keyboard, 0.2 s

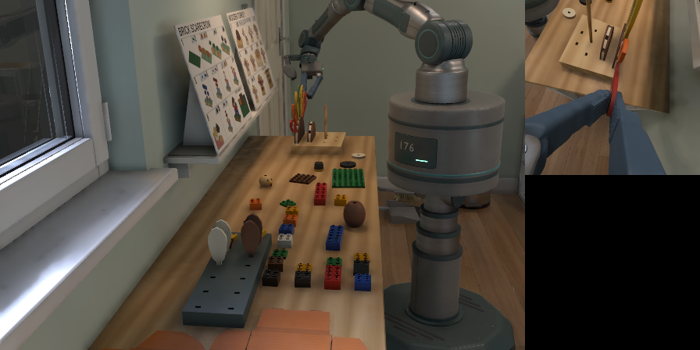R 151 423 2228, -13 82 -55, -98 -1 21, 5. Base. Camera 569, -1 31 95, 100 4 0

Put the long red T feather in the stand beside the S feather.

> a2 f5 s9 x5
